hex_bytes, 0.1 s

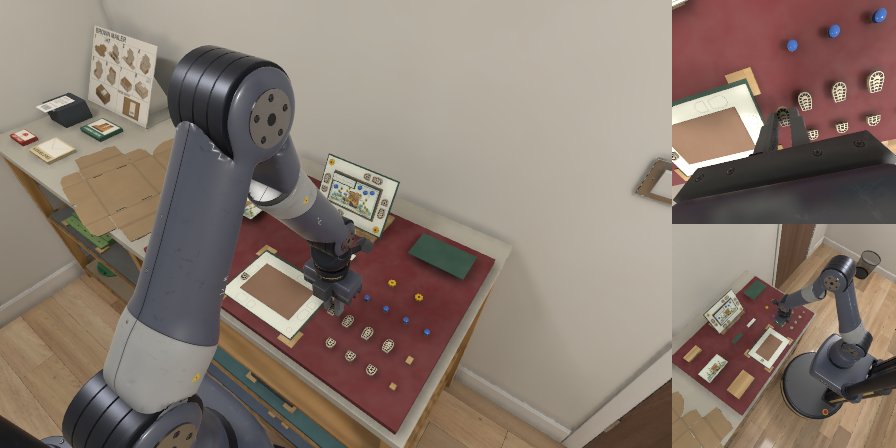R -13 702 482, 1 100 0, 81 -1 -59, 18. Base. Camera 764, -1 69 72, 100 1 0

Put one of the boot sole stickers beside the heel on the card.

7F76937FD800800800E11800800800
